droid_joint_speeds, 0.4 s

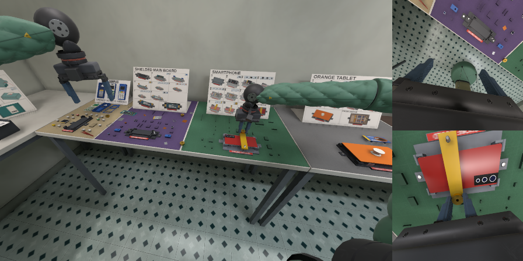R joints 115 66 -119 120 -85 79 66, 653 -364 49, 0 0 -100, 26 97 1, 25. L joints 111 57 -89 114 -73 102 -122, 670 284 278, 0 0 -100, 0 -100 0, 110. Torso joints 537. Base. Camera 146 -16 487, 78 -14 -62, -17 -98 0

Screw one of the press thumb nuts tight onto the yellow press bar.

[0.05, -0.01, -0.06, 0.00, 0.01, -0.02, 2.06, 0.80, 0.00, 0.00, 0.00, 0.00, 0.00, 0.00, 0.00, 0.00, 0.001, 0.000, 0.000, 0.000]
